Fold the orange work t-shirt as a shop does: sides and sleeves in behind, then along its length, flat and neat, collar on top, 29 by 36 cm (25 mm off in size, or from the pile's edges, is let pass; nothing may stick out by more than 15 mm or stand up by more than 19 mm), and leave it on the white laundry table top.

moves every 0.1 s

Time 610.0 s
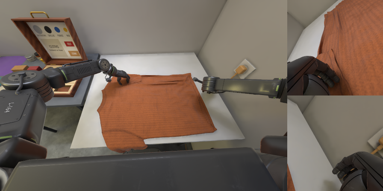C557 R604626351519597516575475561055t512505605i518573605m503573605r490573602l477574592e619548280 L464633366500600500409500458036t513485604i518437606m503437606r490436602l477434592e407564298 E497556

hold
R500495498
Li500499499
Lm500499499
hold
hold
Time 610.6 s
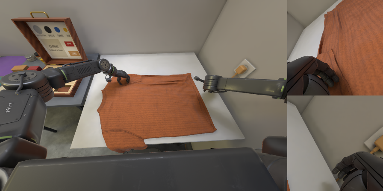C557 R605624351519597516575475561055t512505605i518573605m503573605r490573602l477574592e619548279 L464633366500600500409500458037t513485604i518436605m503436605r490436602l477434592e407564298 E497556

R496499499500496500500
R492499497499493501500
R489499496498489502500e506506490
R487500495497487502500e507508488
R486500494496485502500e508510486 Lm501500501
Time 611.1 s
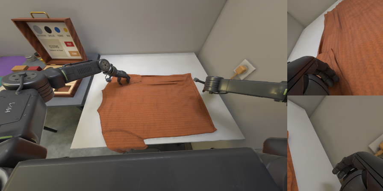C557 R602624350516597516569478569055t512505605i518573605m503573605r490573602l477574592e621550276 L464634366500600500409500458037t513485604i518436605m503436605r490436602l477434592e407564298 E497556

R484500493496484503500e507508486
R483501492496483503500e506507484 Li501500501
R482501491496482504500e506505484
R482502490496480503500e506506484 Le502501501
R481502490496480504500e505505485
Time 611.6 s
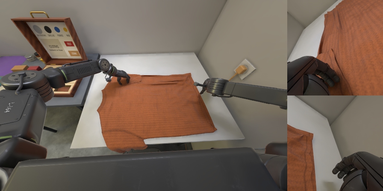C557 R594625347508599512549485586055t512505605i518573605m503573605r490573602l477574592e624552269 L464633366500600500409500458037t513485604i518436606m504436605r490436602l477434592e407564298 E497556

R482503489496480503500 Lm499500500
R482503489497480502500 Li499500500
R482504488498480501500
R482505488499481501500
R483507487500482501500 Li500500499
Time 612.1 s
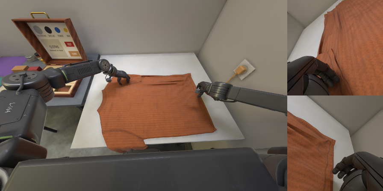C557 R586627342503599510522490597055t512505605i518573605m503573605r490573602l477574592e626554263 L464634366500600500409500458037t513485604i517437606m503436605r490436602l477434592e407564298 E497556

R485508487500483500500
R487508487500484500500
R488507488500485500500
R489506489500488500500 Lm500499500
R492506491500490500500
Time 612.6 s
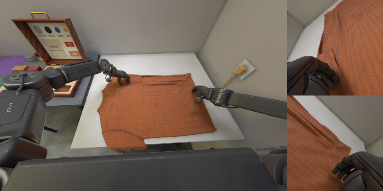C557 R581630338501600510501490600055t512505605i518573605m503573605r490573602l477574592e627555260 L464634366500600500409500458037t513485604i518437605m503437605r490436602l477434592e407564298 E497556

R497505494
R502504497
R506503499500499500500 Li500499501
R509502500
R512501500
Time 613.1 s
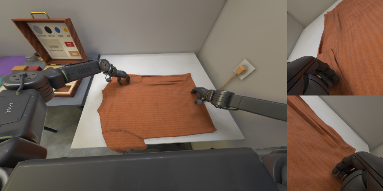C557 R582633336500600510494490599055t512505605i518573605m503573605r490573602l477574592e627555258 L464634366500600500409500458037t513485604i518436605m503436605r490436602l477434592e407564298 E497556

R514500500
R516499500
R518499501 Lm501500500
R520499502
R520499502
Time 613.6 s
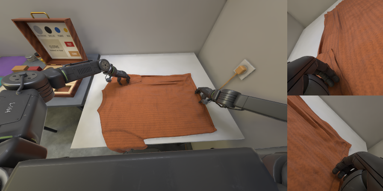C557 R588633337500600510494490599055t512505605i518573605m503573605r490573602l477574592e628555254 L464634366500600500409500458037t513485604i518436606m504436605r490436602l477434592e407564298 E497556

R519499501 Li500500499
R517499500
R514499499 Lm499500501
R510498498
R506496496 Li500500501
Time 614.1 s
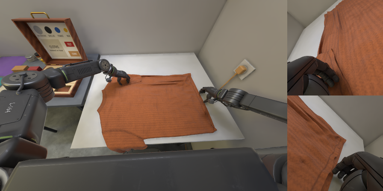C557 R596633337500600510494490599055t512505605i518573605m503573605r490573602l477574592e629555251 L464634366500600500409500458037t513485604i518436605m503437606r490436602l477434592e407564298 E497556

R503493495
R501489494
R501486494
R501486494 Lm500499500
R500487495
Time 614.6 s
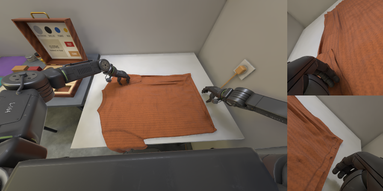C557 R597629335500600510494490599055t512505605i518573605m503573605r490573602l477574592e629555246 L464634366500600500409500458037t513485604i518437606m503437606r490436602l477434592e407564298 E497556

R500491497
hold
hold
Li500500499
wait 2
R496499495500499500500
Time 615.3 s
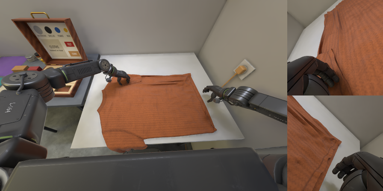C557 R597627335500600510494490599055t512505605i518573605m503573605r490573602l477574592e629555245 L464634366500600500409500458037t513485604i518437605m503436605r490436602l477434592e407564298 E497556

R492498491500498500500 Lm500499499
R489498486500497500500
R487498483500497500500 Li500500501m500499500
R485498480501496500500
R484499477500496501500 Lt500495499i500501500r500505500l500505500
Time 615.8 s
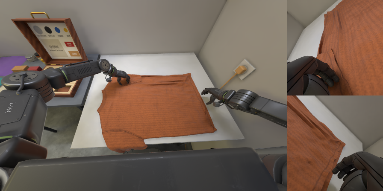C557 R593626329499599510490490599055t512505605i518573605m503573605r490573602l477574592e629555241 L464634366500600500409500458037t513485604i518436605m503436605r490436602l477434592e407564298 E497556

R484499475500496501500 Lt501488498i500505499m500502500
R484499474500496501500 Lt501486498i500507499m500503500r500505500
R485500473500496500500 Lt500492499i500504500l500502500
R486502472 Lt500498500i500502500m500503500r500503500l500503500
R488504471 Lt500502501r500504500l500504500
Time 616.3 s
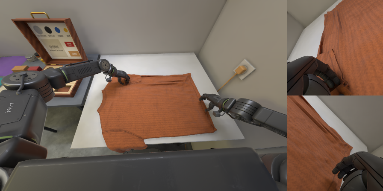C557 R587626318498599510484490598055t512505605i518573605m503573605r490573602l477574592e629555233 L464634366500600500409500458021t513473603i518441605m503439605r490442602l476440592e407564298 E497556

R489507472 Lt500503501
R491510472 Lr500503500l500503500
R492511474 Lt499502500m500501500
R494510477 Lt499502500
R496508481
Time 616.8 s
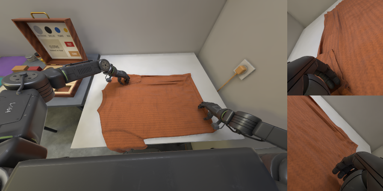C557 R584630307498599510484490598055t512505605i518573605m503573605r490573602l477574592e628555225 L464634366500600500409500458023t513476603i518442605m503440605r490446602l476444592e407564299 E497556

R499506488 Lt500502501
R503505494
R507503498 Li500499500
R509503500e499501497
R511501500
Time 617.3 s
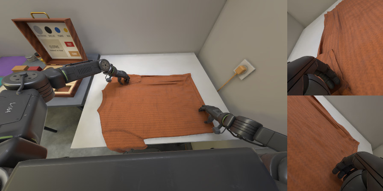C557 R585633304498599510484490598055t512505605i518573605m503573605r490573602l477574592e627555222 L464634366500600500409500458025t513478604i518441605m503440605r490446602l476444592e407564298 E497556

R513500500
R515500499
R516499500
R516499500
R517499500
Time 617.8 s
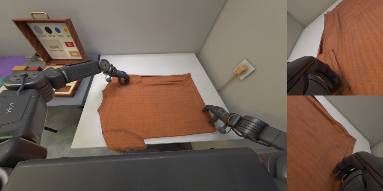C557 R592633305498599510484490598055t513505605i518573605m503573605r490573602l477574592e627553220 L464634366500600500409500458025t513478604i518441605m503440605r490446602l476444592e407564299 E497556

R516499500
R515499500
R512499500
R510499500
R507496501
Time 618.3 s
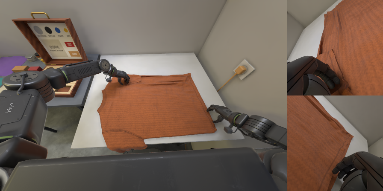C557 R598633305498599510484490598055t513506605i518573605m503573605r490573602l477574592e627550220 L464634366500600500409500458025t513478604i518441605m503440605r490446602l476444592e407564299 E497556

R504493502
R502489504
R501487504
R500486505
R499487504
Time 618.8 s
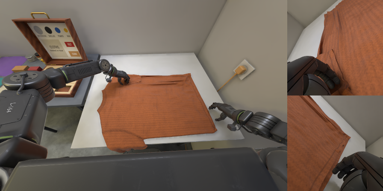C557 R600629307498599510484490598055t513506605i518573605m503573605r490573602l477574592e627547221 L464634366500600500409500458025t513478604i518441605m503440605r490446602l476444592e407564299 E497556

R499491502
hold
hold
hold
R498495506500501500500i500497500m500497500r500497500l500497500
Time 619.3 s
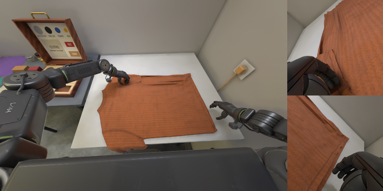C557 R599627308498599510484490598055t513506605i518573605m503573605r490573602l477574592e627546221 L464634366500600500409500458025t513478604i518441605m503440605r490446602l476444592e407564299 E497556

R496492512500502500500t500506499i500491500m500492500r500492500l500495500
R495488519500503500500t500510499i500489500m500489500r500489500l500495500
R494487523499503500500t500510500i500495500m500495500r500495500l500495500
R494485527499504500500t500504500i500496500m500495500r500496500l500495500
R493485529499505500500t500503500
